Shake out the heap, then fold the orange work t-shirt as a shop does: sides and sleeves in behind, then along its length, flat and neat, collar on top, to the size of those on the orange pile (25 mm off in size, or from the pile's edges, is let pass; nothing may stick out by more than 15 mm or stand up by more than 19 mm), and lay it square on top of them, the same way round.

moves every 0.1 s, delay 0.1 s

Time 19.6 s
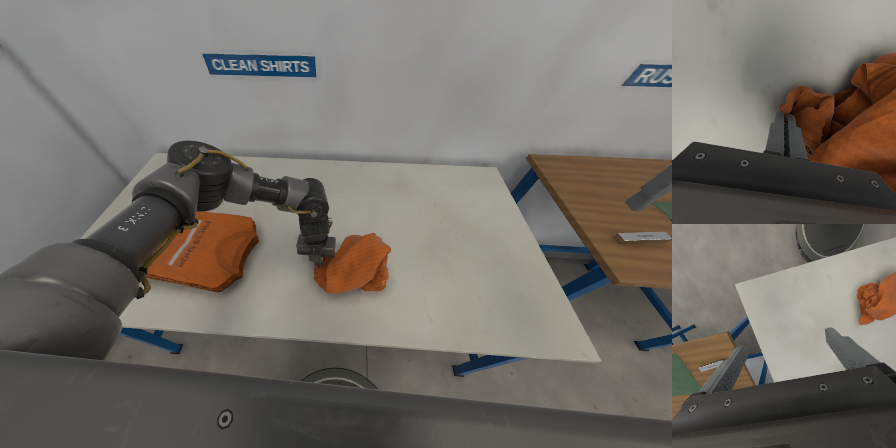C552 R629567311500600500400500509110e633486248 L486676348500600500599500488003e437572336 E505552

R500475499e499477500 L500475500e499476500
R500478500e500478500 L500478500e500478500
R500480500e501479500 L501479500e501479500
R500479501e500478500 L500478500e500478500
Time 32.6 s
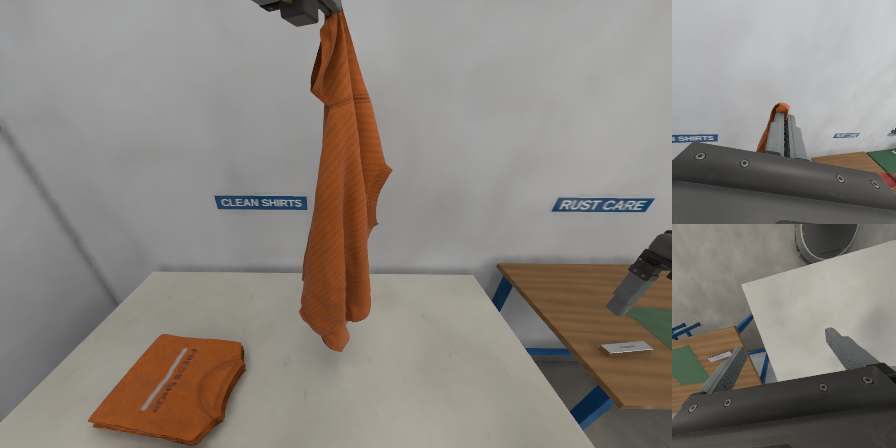C530 R624576314500600500400500504110e632494252 L499474365537510592593489464003e416478283 E502530

L496504497488500490500
L496504497488500490500
L496504496488500490500
L497504496488500490500
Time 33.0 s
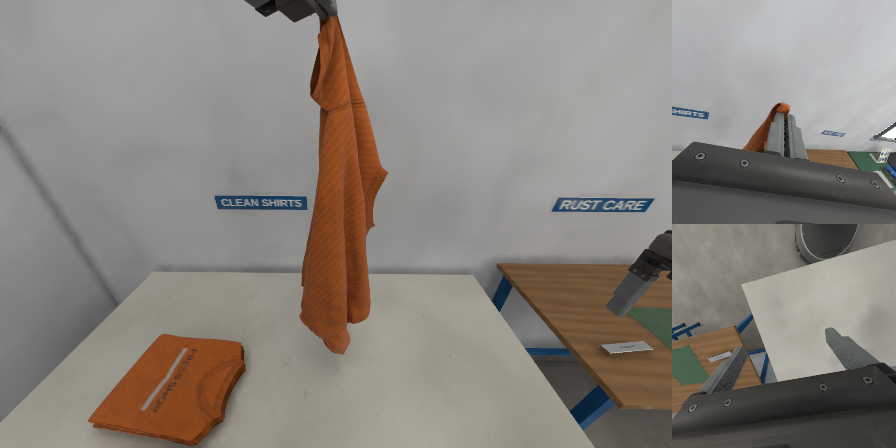C530 R624576314500600500400500504110e632494252 L498476364539520590590470468003e415479283 E502530

L497503496488500490500
L497503497488499490500
L496503497488499490500
L496504497488500490500
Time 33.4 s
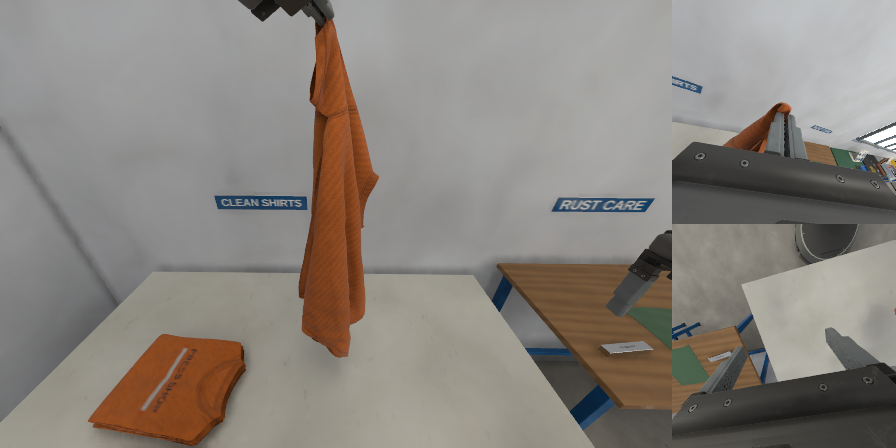C530 R624576314500600500400500504110e632494252 L497477363542529586584453475003e414480285 E502530

L497504496488500490500
L497504496488500490500
L497504496488500490500
L497503496488500490500e495502501
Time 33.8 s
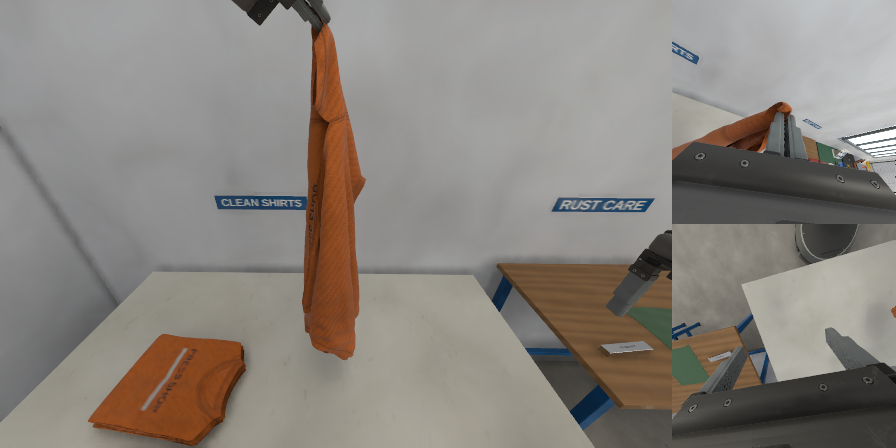C530 R624576314500600500400500504110e632494252 L495479361547538580577438485003e412481286 E502530

L497503496488500490500
L498503496488500490500
L498504496488500490500
L497504496488500490500
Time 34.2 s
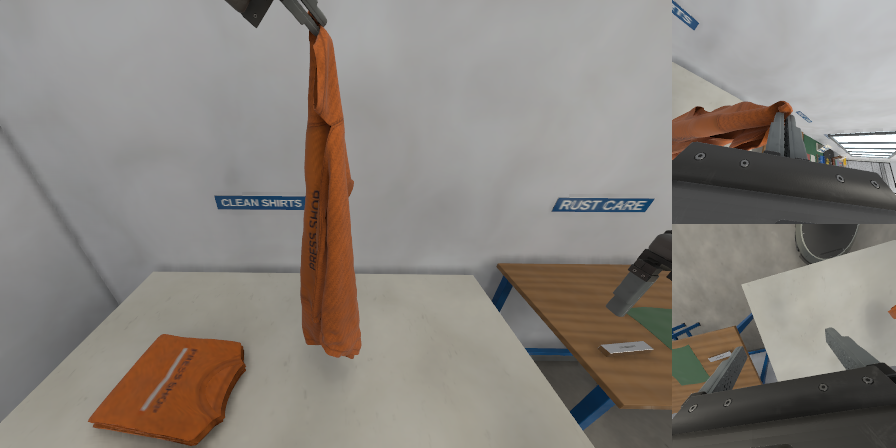C530 R624576314500600500400500504110e632494252 L494481360552544573567426496003e410483288 E502530

L497503496488500490500
L498503496488500490500
L498503496488500490500
L498503496488500490500
